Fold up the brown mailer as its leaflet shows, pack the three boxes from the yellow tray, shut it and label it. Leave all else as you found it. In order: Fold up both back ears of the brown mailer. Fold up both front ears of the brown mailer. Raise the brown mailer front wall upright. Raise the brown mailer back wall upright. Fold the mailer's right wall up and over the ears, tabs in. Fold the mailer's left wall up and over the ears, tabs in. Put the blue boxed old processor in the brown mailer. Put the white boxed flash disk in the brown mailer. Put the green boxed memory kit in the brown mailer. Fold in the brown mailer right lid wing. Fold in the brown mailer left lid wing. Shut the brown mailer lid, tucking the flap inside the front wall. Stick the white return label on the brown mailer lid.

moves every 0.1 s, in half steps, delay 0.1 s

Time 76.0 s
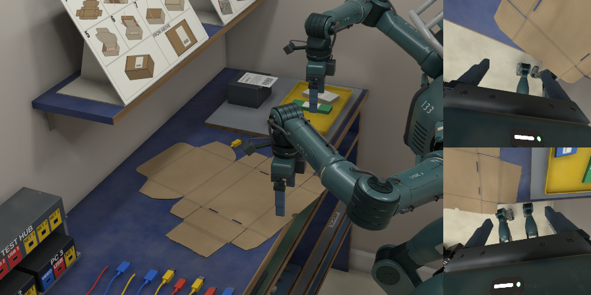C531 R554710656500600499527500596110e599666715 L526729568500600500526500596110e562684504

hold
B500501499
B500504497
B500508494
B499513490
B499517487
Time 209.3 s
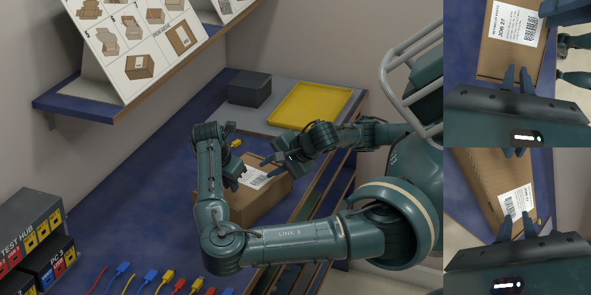C531 R520727605441568544446426541031e585719642 L494727583519590539579509440022e492700491

R570452573500502500509e572402590 L526454403500500500518
R562464588e594420584 L529470395
R555468587e604426574 L531480398
R536482556e569454542 L520492435497500499500
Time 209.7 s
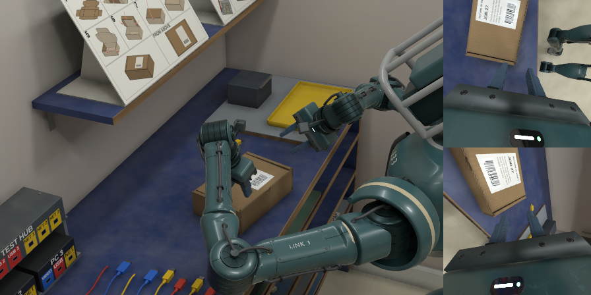C531 R534718622441567544447426541040e604701659 L500719562519590539579510440040e497698471

L508498476
hold
hold
R500500500 L500500500
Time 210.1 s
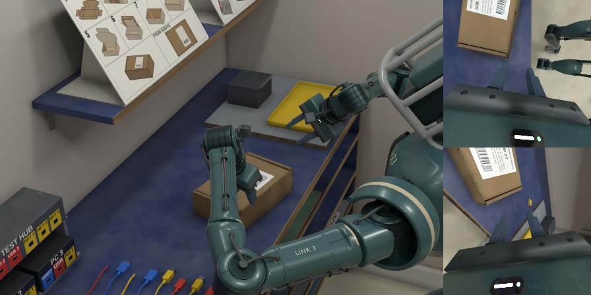C531 R536717625441568544446426541040e608699661 L501719559519590538580509440040e498697469

hold
hold
hold
hold
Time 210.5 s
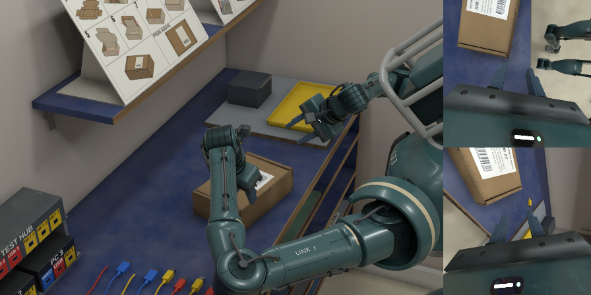C531 R536717625441568544447426541040e607699661 L501719559519590538579509440040e498697469

hold
hold
hold
hold
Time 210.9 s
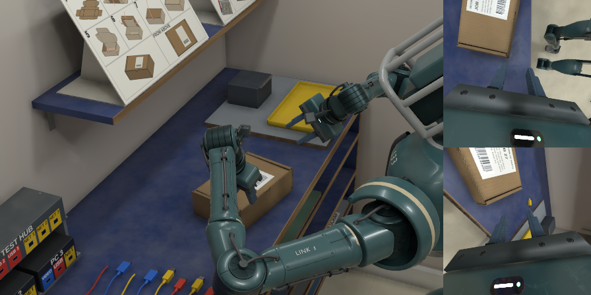C531 R536717625441568544447426541040e607699661 L501719559519590538579509440040e498697469

done
